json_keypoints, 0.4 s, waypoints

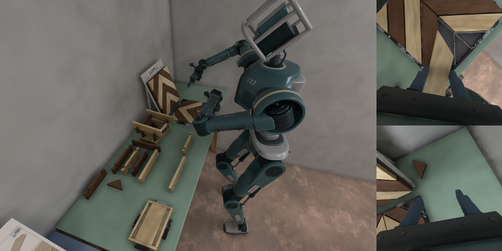R 408 -605 122, 44 -22 -87, -45 -89 0, 72. L 283 -213 90, 19 -30 -93, -96 -27 -10, 47. Base. Camera 343 789 837, 5 -77 -64, -100 -6 -2
{"right": {"points": [355.8, -578.0, 226.8, 429.4, -564.0, 122.4, 387.6, -645.8, 122.4]}, "left": {"points": [260.7, -176.8, 202.3, 250.9, -222.3, 86.7, 314.9, -204.2, 93.5]}, "base": [0.0, 0.0, 0.000]}

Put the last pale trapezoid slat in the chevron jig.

{"right": {"points": [355.7, -577.9, 226.9, 429.3, -563.9, 122.5, 387.6, -645.8, 122.5]}, "left": {"points": [260.7, -176.7, 202.5, 255.7, -220.9, 87.4, 310.2, -205.4, 93.2]}, "base": [-16.6, -60.4, 0.103]}
